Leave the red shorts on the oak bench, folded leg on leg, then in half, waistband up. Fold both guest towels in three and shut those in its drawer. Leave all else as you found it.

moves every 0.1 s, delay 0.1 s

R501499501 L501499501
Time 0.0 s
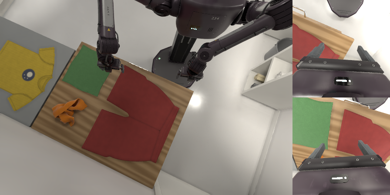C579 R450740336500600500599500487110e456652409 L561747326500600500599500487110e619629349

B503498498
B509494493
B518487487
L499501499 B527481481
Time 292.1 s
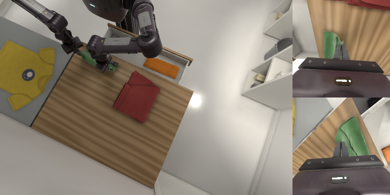C579 R389758374500600500581500559004e333661414 L436761348499600499455499411004e504664340

R503477505500483501500 L506478509
R503476506500484500500 L505477509500498499500e506488505
R502475506500484500500 L504476509e504481508
R502474506500484500500e505480511 L505474509e506478512
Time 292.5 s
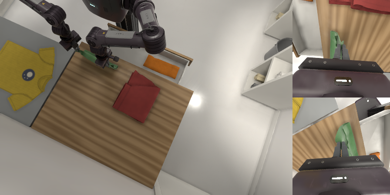C579 R390748375500600499566500575004e333656416 L438752351500600499457499410004e507661342

R503473506500485500500e509474514 L505473509e508481512
R504472506500487500500e508477513 L505473508e508482512
R504474505500489500500e504485510 L505475507e507481513
R502480504501492500500e503491507 L503480505e505485510
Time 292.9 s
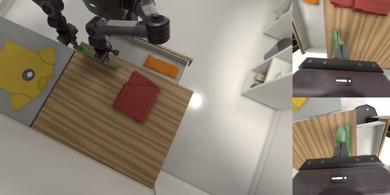C579 R392737377500600499549501587004e336646423 L440741354500600499457499410004e511651347

R501487503501494500500 L501486504e503493506
R500493502 L500493502e502498501
R500497501 Le500499500
L501499501
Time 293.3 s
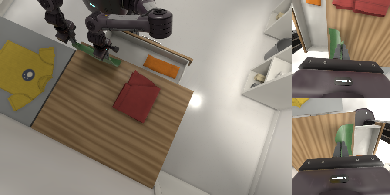C579 R392732378500600500542500591004e337643425 L441736355500600500457500410004e513647350

hold
hold
hold
L500500501
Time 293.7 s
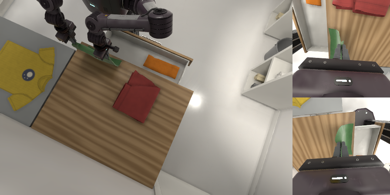C579 R392732378500600500542500591004e337643425 L441736355500600499457500410004e513647351

hold
hold
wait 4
R498505496 L498505497
R496512491 L496511491
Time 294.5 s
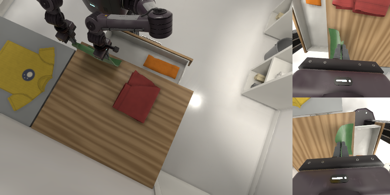C579 R392732378500600500542500591004e337643425 L441736355500600499457500410004e513647351

R493519485 L493518485
R491523482 L491523481
R491525480 L491526480
R491525480 L491525481500499501500
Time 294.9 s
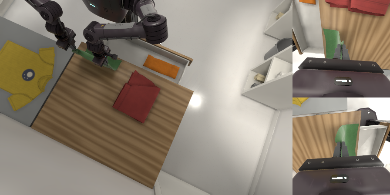C579 R388741371500600501543499590004e337647420 L437745348501600500457500410004e508650347

R491525481e504510485 L491524481e485510491
R491524481 L491525481
R491524481 L491525480
R490525480 L491525480
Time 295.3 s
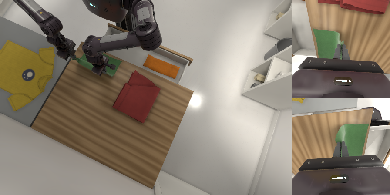C579 R384754360500600501542499591004e339654411 L433758337500600500458500409004e500657342

R490525480 L490525480
R490525481 L491524481
R492522483 L492522483
R493519486 L493519486
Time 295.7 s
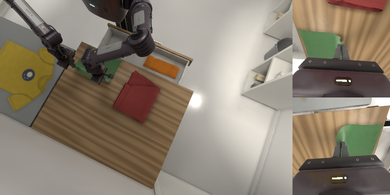C579 R379765351500600501542499591004e341661405 L428769328500600500458500409004e493663339

R495514490 L495514489
R497509493 L497509493
R499504497 L499504497
hold
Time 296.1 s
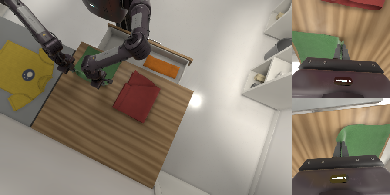C579 R378770347500600500542500591004e342664403 L427774324500600500458500409004e491666338

hold
hold
hold
L499499501
R500499501
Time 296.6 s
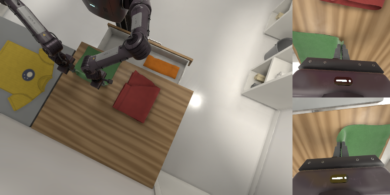C579 R378770347500600500542500591004e342664403 L427774324500600500458500409004e491667338

hold
hold
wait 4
R501500504496499502500e499497502 L501500504496500501500
R502502507492499504500e496496505 L502501506492500503500
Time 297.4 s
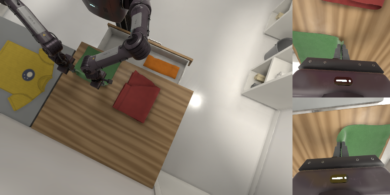C579 R378770347500600500542501591004e342663403 L426774324499600499458499409004e491666338

R504504511488500505500e494498506 L504502508488500506500e515505499
R505506514485500507500e494499506 L505504510485500507500e521513498
R506507514483500508500e497501502 L506505511483500508500e517513499
R505508513483500508500e502503497 L506506510483500508500
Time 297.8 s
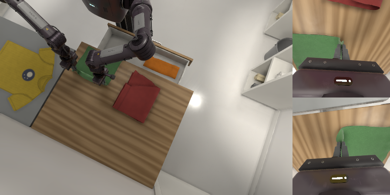C579 R379772352490598480541522589004e339662406 L428775328491598480459478412004e499670337

R505509512483500508500 L505506509483500508500e506511498
R505511513483500508500e505516488 L504507509483500507500e506521496
R505512512483500507500e506526485 L505508509483499507500
R505513512484500508500e514527480 L505509509483500508500e502525496
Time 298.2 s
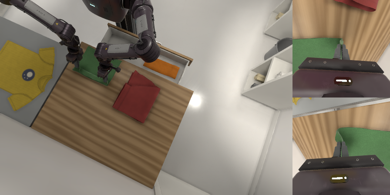C579 R381776357481589459538545581003e341665403 L430778332481589459462455419004e501674336

R504512511485500507500e522526476 L503509508485500507500e503529498
R505511509486500506500e527524476 L504508507487500506500
R504509507490500505500e526521480 L503506505489500505500
R502506505493500504500e522515486 L502503504492500503500
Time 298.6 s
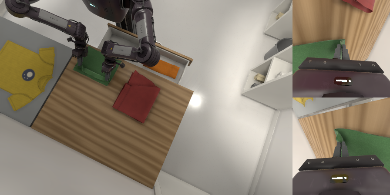C579 R383782361473576440532566568003e349676393 L432782335473576441468435431004e501685335

R501502503496500502500e514507493 L501501503e497503500
L500500502499500501500e502500500
Le501498500
hold
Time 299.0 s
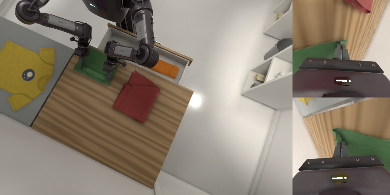C579 R384783362470571436530571564003e356681389 L432784336470571436470429436004e500687335

R500499502500500500511 L499498501500500500510
R500497502 L500496502
R501495503500500500527 L501494503499500500526
R501494504 L501494504
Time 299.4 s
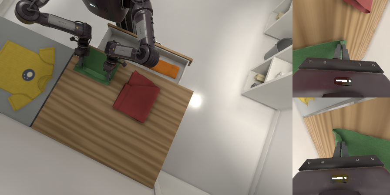C579 R384783362470571436530571564003e355680389 L433783336470571436471429436004e501687335

R502494504500500500528 L501494504500500500527
R502494505 L501494505501500499500
R502493507502500499507 L502493506502500499500
R503489509504500498500 L503489510504500498500
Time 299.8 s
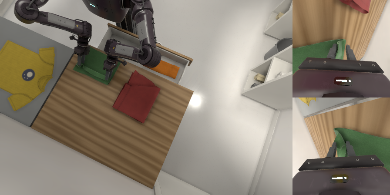C579 R385780364471571436530570565034e355678390 L433780337470572437470430435031e504689336

R504485512506500497503e493478508 L505485513506500497505
R504484515507501497500e493475509 L506483514507500497500
R505484514507500497500e489480512 L506483514506500497500e496486499
R504487512506500497500 L505486512505500497500e492482498
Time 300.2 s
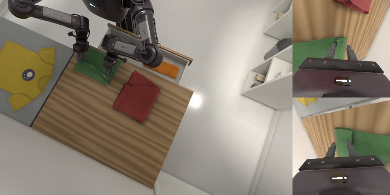C579 R386774369474578444533562571037e352669393 L436774342473578444467438429036e505686336

R502490509504500498500 L503489509504500497500e494485499
R501494506502500499500 L502494505e498491500
L501498502501499499503e499499500
Le499501500
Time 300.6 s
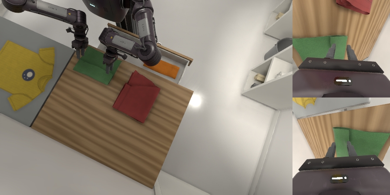C579 R387770372476582448535558574037e349666396 L437770345476582448465442426036e503682336

L500500501500500500500
hold
L500499502500500500503
hold
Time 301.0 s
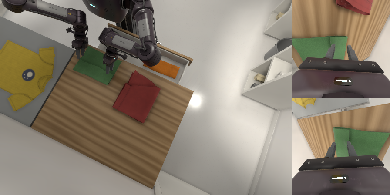C579 R387771372476582448535558574037e349666396 L437770345476582448466443426039e503682336

hold
R502500506504500499503 L502500506503500499500e503495501
R503501511507500497505 L506501512506500497500e503493501
R504502517510500495500 L509502517510500495503e507492502
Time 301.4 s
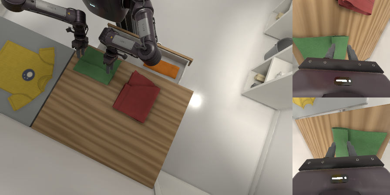C579 R388771373477584451535554576037e349666396 L438771346477584451465446424039e503681336

R505503521514500493500 L510503521514500494500e509490503
R506504522515500493500 L511503523515500493500e510492503
R506505522515500493500 L512504522515500493500e509497503
R507507522516500492500 L512507522516500493500
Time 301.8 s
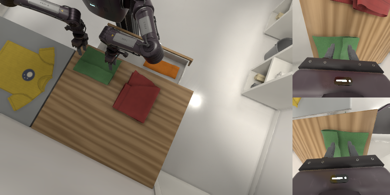C579 R390772382485594469540534585042e340666403 L443772355486594469460466415042e506678337

R508509521517500492500 L511509522517500492500
R508515521517500492500 L511515522517500492500
R506521519515500493500 L510521520515500493500
R504524513510500496500 L507524513510500496500
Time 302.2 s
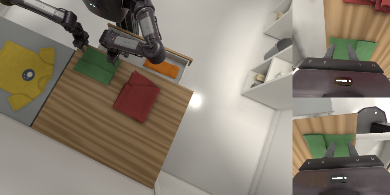C579 R393778391497600494542507590042e334670408 L448778364497600493458493409042e509680337

R502522506504500498500 L503523506504500498500
R501519502e502512495 L501519502
R500514501e502507496 L500514501
R500507501 L500507501
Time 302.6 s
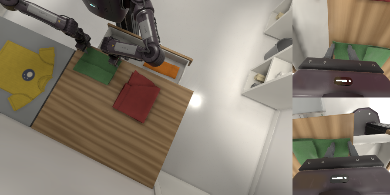C579 R394788393500600500542500591041e334678406 L449788367500600500458500409042e507687336

hold
hold
R500502501
R500502501500500500496 L501502501501500500495
hold
